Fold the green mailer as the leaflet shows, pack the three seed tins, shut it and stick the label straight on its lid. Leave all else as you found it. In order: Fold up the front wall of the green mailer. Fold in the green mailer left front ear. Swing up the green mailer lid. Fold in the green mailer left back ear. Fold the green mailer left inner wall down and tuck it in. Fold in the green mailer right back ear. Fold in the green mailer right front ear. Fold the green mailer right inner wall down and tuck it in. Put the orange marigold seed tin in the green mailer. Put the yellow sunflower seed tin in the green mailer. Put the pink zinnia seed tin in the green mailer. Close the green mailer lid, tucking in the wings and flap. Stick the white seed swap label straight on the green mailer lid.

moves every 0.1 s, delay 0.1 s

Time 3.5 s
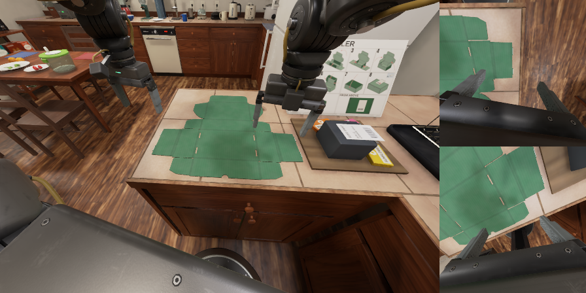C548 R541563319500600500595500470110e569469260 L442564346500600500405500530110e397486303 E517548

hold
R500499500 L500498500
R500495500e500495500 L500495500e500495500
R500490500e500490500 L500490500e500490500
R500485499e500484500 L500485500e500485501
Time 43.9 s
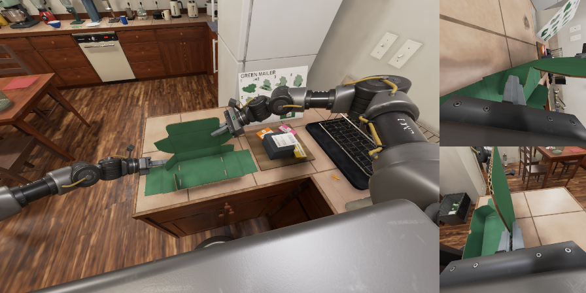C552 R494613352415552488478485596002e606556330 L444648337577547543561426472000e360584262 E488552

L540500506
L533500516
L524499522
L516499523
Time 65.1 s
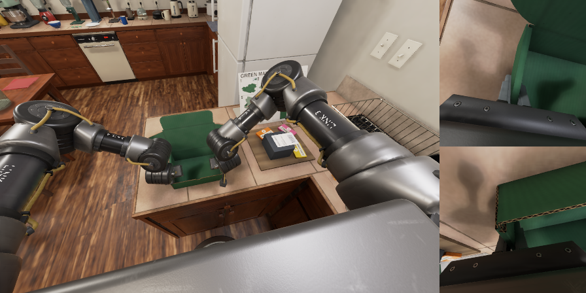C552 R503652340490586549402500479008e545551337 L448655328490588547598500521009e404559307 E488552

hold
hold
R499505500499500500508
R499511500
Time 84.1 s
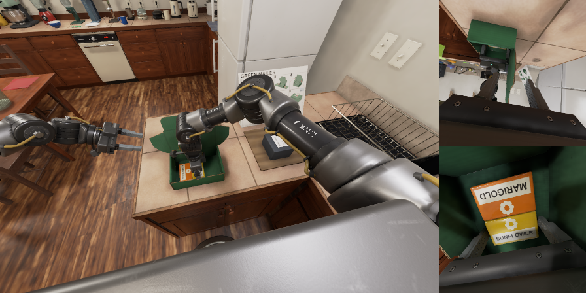C552 R476658333500600500479500598102e529557332 L424613341582553521479493598056e354555264 E488552

hold
R501485500
R500469500
R500456500
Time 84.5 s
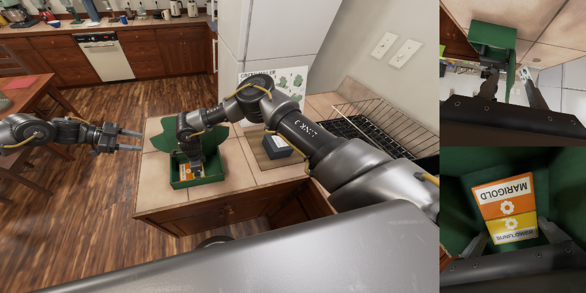C552 R476654332500600500479500598102e530553332 L424613341582553521479493598056e354555263 E488552

R503451498
R517447498
R534452499e535461508
R552469504500498500500
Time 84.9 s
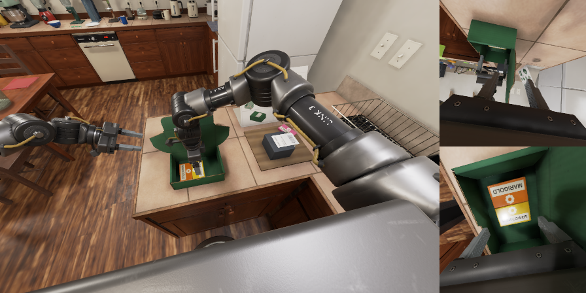C552 R481633332500600501479499598102e540538335 L424613341582553521479493598056e355555264 E488552

R563489509499495500500
R568500513499494500500
R568502517499494499507
R566502523500494499500e561495499
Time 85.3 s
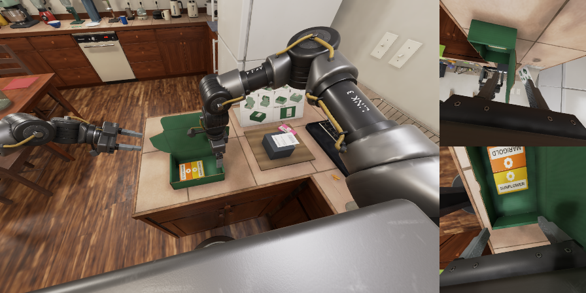C552 R506628336499600500472499596102e565534338 L424613341582553521479493598056e354554263 E488552

R561500529500493500500
R559499533500493500500
R558499537500494499500
R557500539500494499500
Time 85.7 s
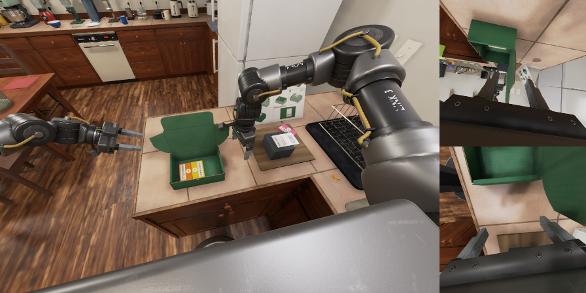C552 R532628348499600500463500593109e588533335 L424613341582553521479493598056e354555264 E488552

R557500538500493500500e534497489
R557499538500493500500e530496489
R557499538501494500500e525498490
R557499538501494500500
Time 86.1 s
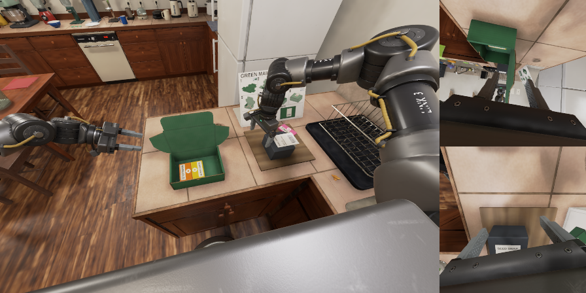C552 R559628366499600500453500588109e601532331 L424613341582553521479493598056e354555263 E488552

R558499538501493499500
R557499539501493499500e508509498
R557500539500494499500
R557501538500494500500
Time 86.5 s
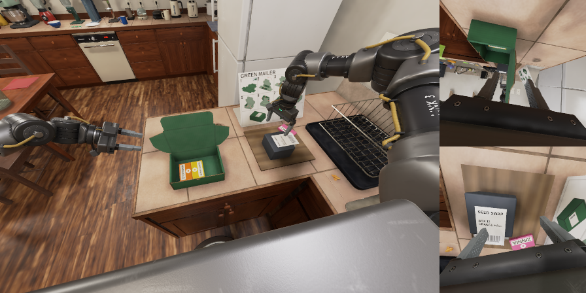C552 R583628382500600499445500584109e605535330 L424613341582553521479493598056e354555263 E488552

R554506537501494500500e482521510
R542527529e476539514
R527544519501499499500e471550513
R513535510
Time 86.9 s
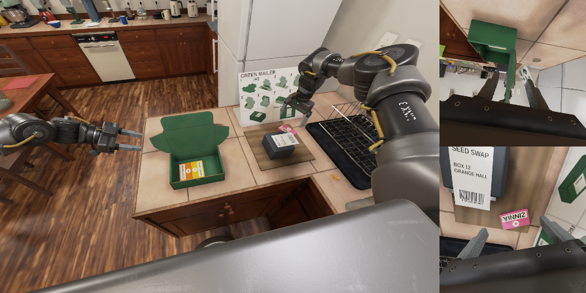C552 R601637394499600500441500581109e595549334 L424613341582553521479493598056e354555264 E488552

R503515504
hold
hold
hold
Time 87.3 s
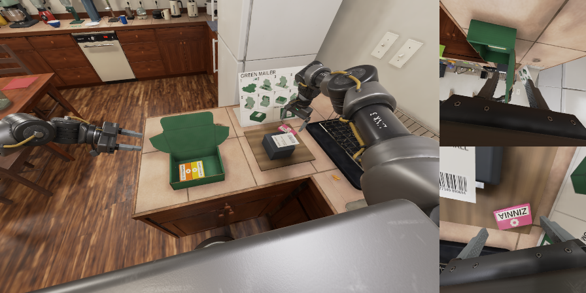C552 R602641395500600500441500581109e593553335 L424613341582553521479493598056e354555263 E488552

hold
hold
R500501501
R500501500
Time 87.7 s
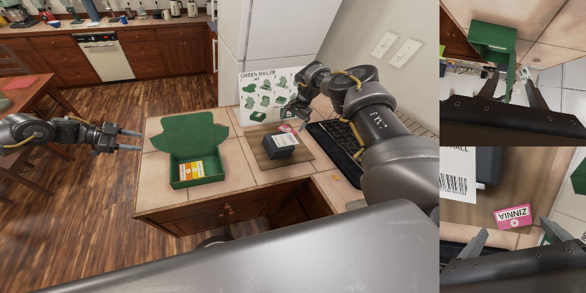C552 R602641395500600500441500581109e593553335 L424613341582553521479493598056e354555263 E488552

hold
hold
hold
R500515501
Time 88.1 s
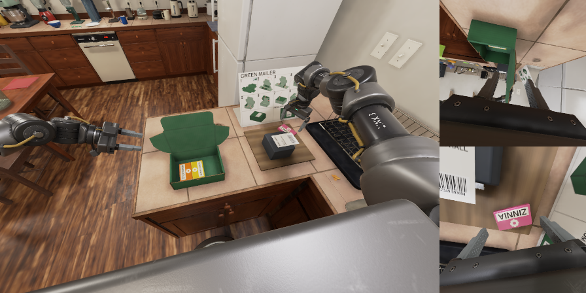C552 R602642396500600500441500581109e592554335 L424613341582553521479493598056e354555263 E488552

R501528501
R501532501
R500525501
R500519500
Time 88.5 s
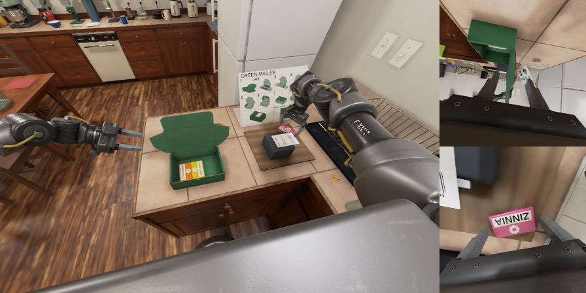C552 R602653396500600500441500581109e587564335 L424613341582553521479493598056e354554263 E488552

R500512500
R500506500
R500502500
hold
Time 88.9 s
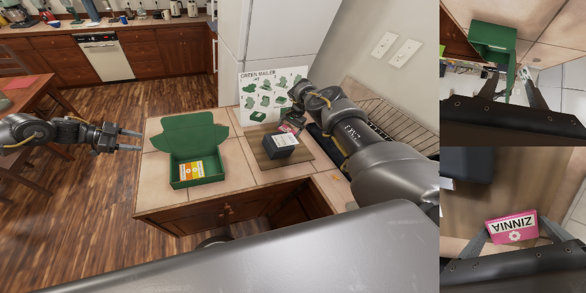C552 R602656396500600500441500581109e585568335 L424613341582553521479493598056e354555264 E488552

R500501500500500500470
hold
hold
hold
hold
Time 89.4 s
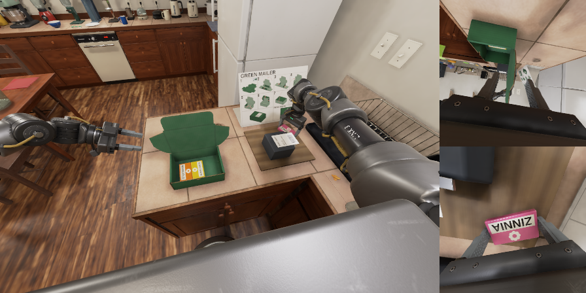C552 R602656396500600500441500581094e585568335 L424613341582553521479493598056e354555264 E488552

hold
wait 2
R500473501
R500445500
R496429498500501500500
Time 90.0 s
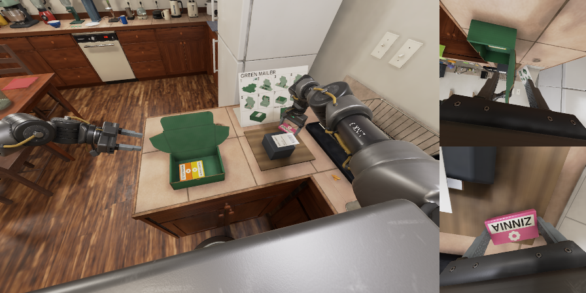C553 R602646396500600501441499581093e590558335 L424613341582553521479493598056e354554263 E488552

R490435490499502500500
R475457481499504500500
R462479473499505500500
R453493469500506501500e525483488
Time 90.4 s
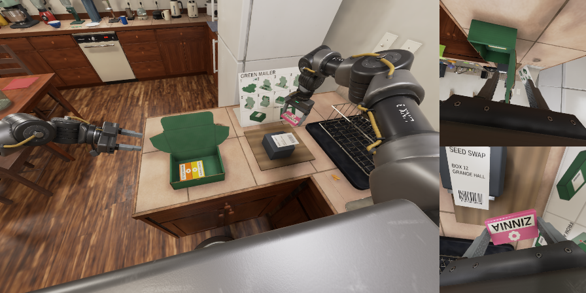C552 R593627390501600500445500584093e603542332 L424613341582553521479493598056e354555264 E488552

R447498465500508501500e515486492
R443500461499508501500e504490497
R441501460499508501500e495490501
R441502460499508501500
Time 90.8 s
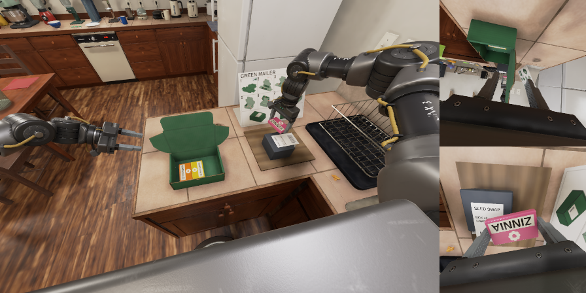C552 R567627373500600501456500590093e606537329 L424613341582553521479493598056e354555264 E488552

R442503460499508500500
R442503461499508500500e475499510
R442503462500508500500e468493511
R443502461500508501500e464495511
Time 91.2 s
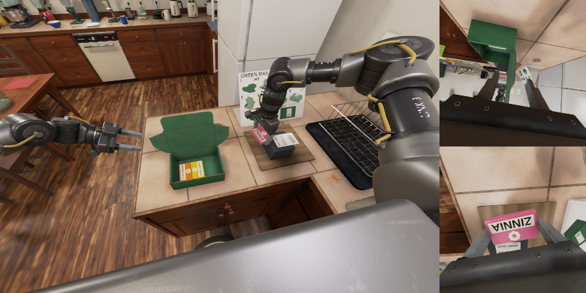C552 R546629359501600501465500594093e596536333 L424613341582553521479493598056e354554263 E488552

R442502460499508501500e460500511
R442502460499508500500
R442503462499508500500
R440502469500506501500e444501506
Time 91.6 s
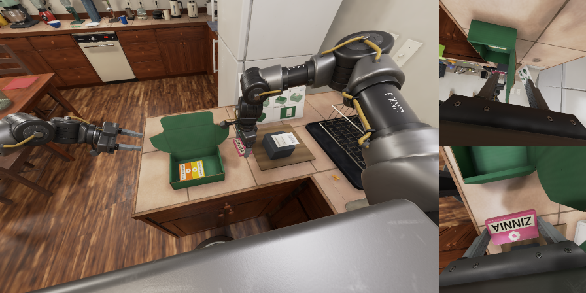C552 R519630341500600500478500598093e577537338 L424613341582553521479493598056e354554263 E488552

R437503477e436495502
R439511486e435500498
R443523493
R460540498500500500500
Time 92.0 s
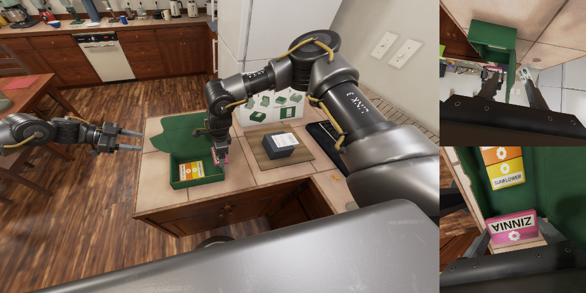C552 R494637336500600500479500598093e551538338 L424613341582553521479493598056e354555264 E488552

R481556502
R497554503
R503539502
R501522501
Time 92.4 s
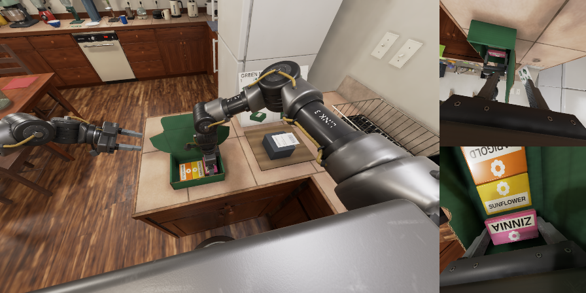C552 R491655336500600500479500598093e543554336 L424613341582553521479493598056e354554263 E488552

R496512498500500500510
R495505498500500500509
R497502500
hold
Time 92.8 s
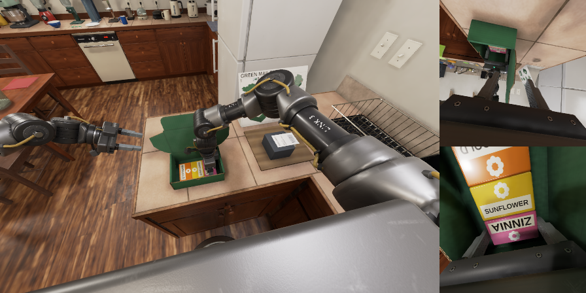C552 R490658336500600500479500598103e542557336 L424613341582553521479493598056e354554264 E488552

hold
hold
hold
R501499500
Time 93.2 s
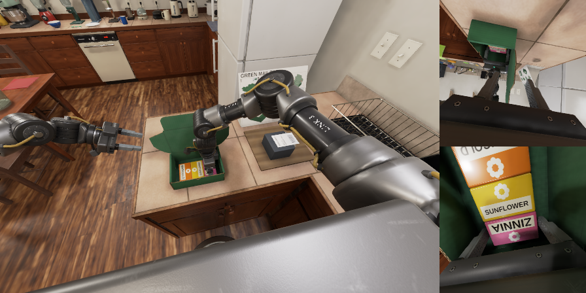C552 R489658336500600500479500598102e542557336 L424613341582553521479493598056e354554264 E488552

R501486500
R501471501
R501457500
R503451497500500500467 L503499500
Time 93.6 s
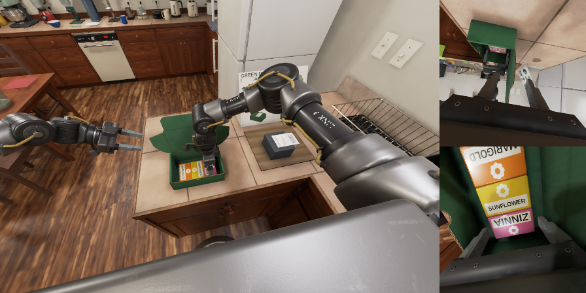C552 R490645336500600500479500598102e544549337 L424613341582553521479493598056e354554263 E488552

R514449497 L516500503499500500500
R528454498499500501500 L530500507498500500500
R540464506497500510500 L538501510498500500500e512502522
R548473513495500519500 L539500511498500500500
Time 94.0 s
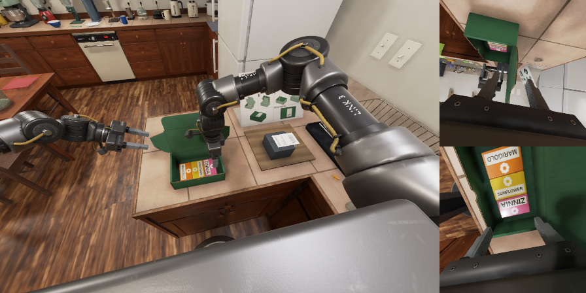C552 R500628336494600500479499598074e561537339 L434613343582553520479495598056e358555269 E488552

R552479519494500524500 L540500510497501499500
R551481522494500526500e610513478 L540500510
R543484529494501527500e594516470 L537500509498500500500
R531486537494501526500 L532500508498500500460
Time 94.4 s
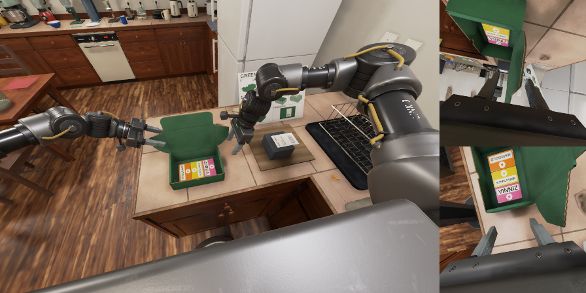C552 R520619347455589491480500598069e603540331 L451613348583553517480499598056e364557279 E488552

R514491547494500526500 L520501505499500499460
R498494554495500526500 L506499503500500499460
R488499556495501526500 L499501501500500500460
R481499550495501524500 L498500500500500500471
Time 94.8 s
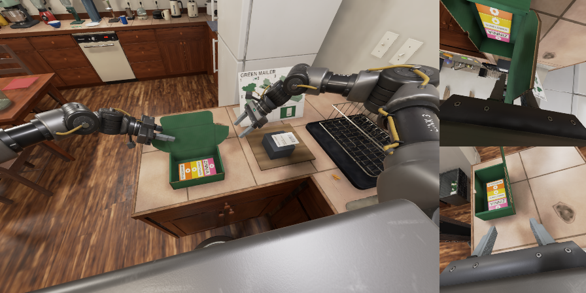C552 R521616366429569485480500598069e611551327 L455612349583553517480500598015e367558282 E488552

R467499529497501518500 L499500500
R457500504498501512500
R468500484e495512502
R488500473
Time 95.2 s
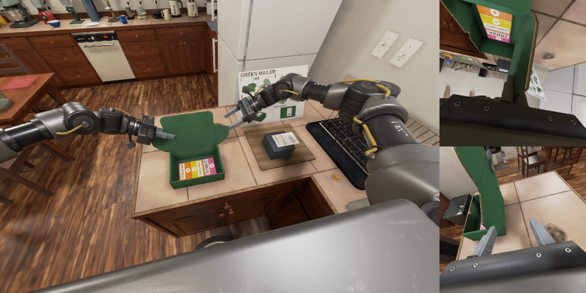C552 R508617370417553484480499598069e604560330 L455613349583553517481500598002e368558281 E488552

R495499467
R490501464
R479500468
R468500475
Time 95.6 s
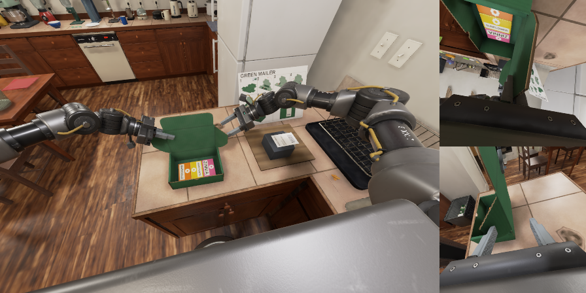C552 R502617357417553484481499598069e609563327 L455613349583553515482500598002e367558282 E488552

R462500486
R463500494499499500461
R474498499
R486498499500501501460
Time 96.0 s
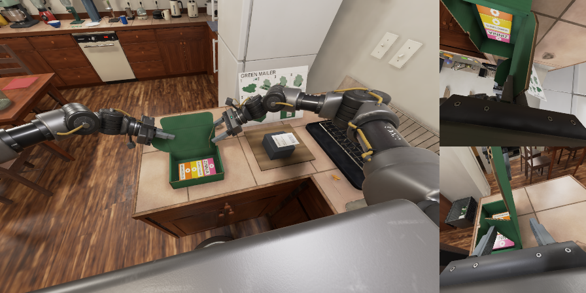C552 R491617355417553483479500598066e601565331 L455613349583553517480500598002e368558282 E488552

R493498500501501501460
R495499501500500500460
R497499502500500500470
L500500499500501500528
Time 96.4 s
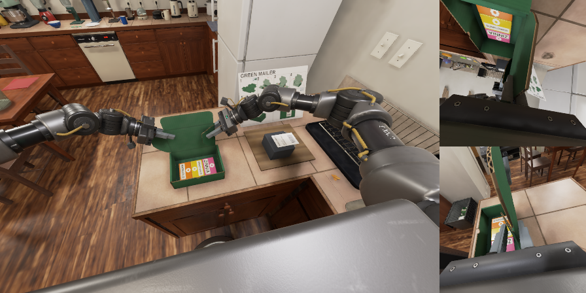C552 R488616355417553483480500598009e598565332 L455613349583553517480499598002e367558282 E488552

hold
hold
hold
L497500499500500500539
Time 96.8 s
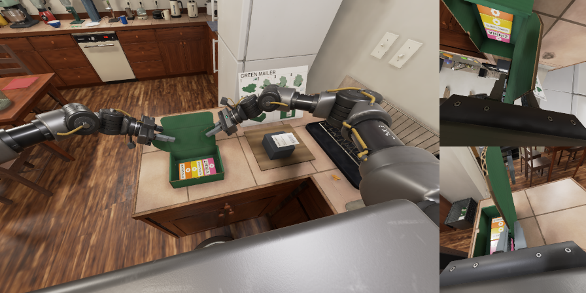C552 R488616355417553483480500598008e598565332 L455613349583553517480500598037e367558282 E488552

L480501496
L462502492
L452502489
L450502489e483492477
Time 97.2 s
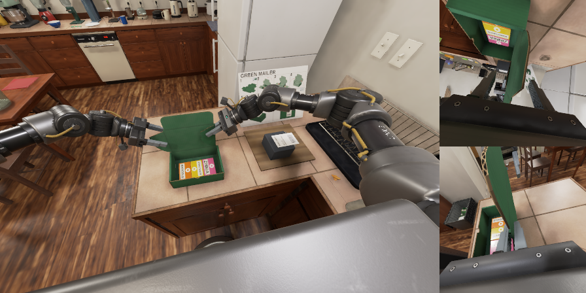C552 R488616355417553483480500598008e599565331 L440614346583553517480499598069e362557275 E488552

L452502489e485492479
L455503494e490492484
L465505515
L480506538
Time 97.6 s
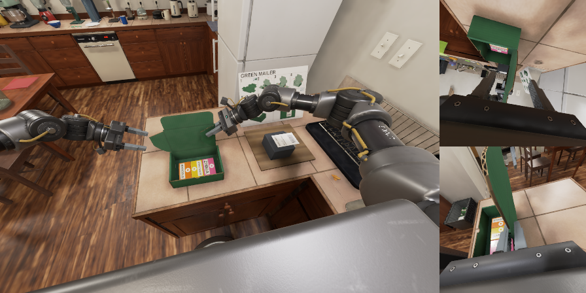C552 R488616355417553483480499598008e599565332 L424615346583553517480499598069e358554271 E488552

L510506540
L533505527
L533502501
L521500479
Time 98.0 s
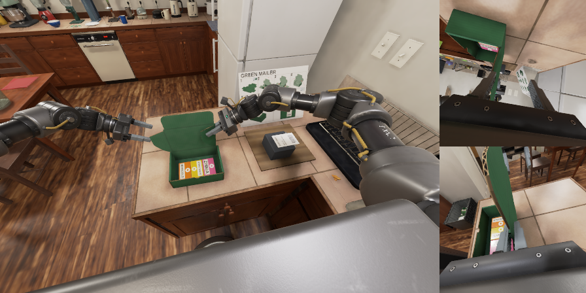C553 R490616355417553483480500598008e599565331 L429617355583553516481500598069e365556279 E488552

L522500471
L523501472
L531500481
L538500490
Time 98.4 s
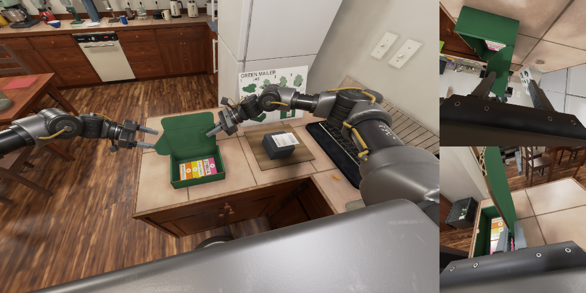C552 R489616355417553482479500598008e599565332 L442617345583553517480499598069e362559275 E488552

L540499502e511503513
Re501497500 L535499509499500500461e516502519
L524498510e513501514
L514498505500500499460e507501507
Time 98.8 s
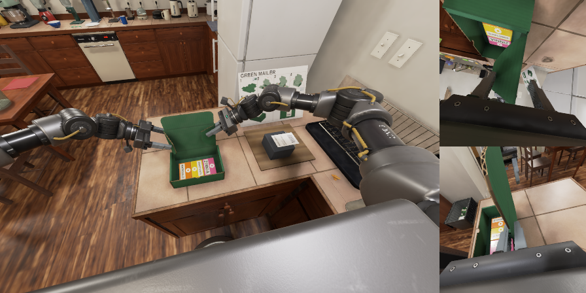C552 R488616355417553483480500598008e598564332 L453617347583553516481500598061e366560280 E488552

L507498503501499499460
L504499503501499500461
hold
hold
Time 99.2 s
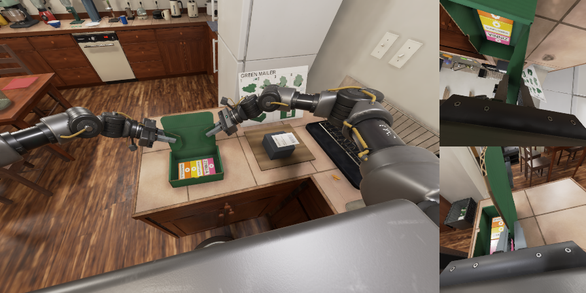C552 R488616355417553483480499598008e599564332 L456616349583553517480500598009e368560282 E488552

L501500500500500500500
hold
L500500500500500500497
hold
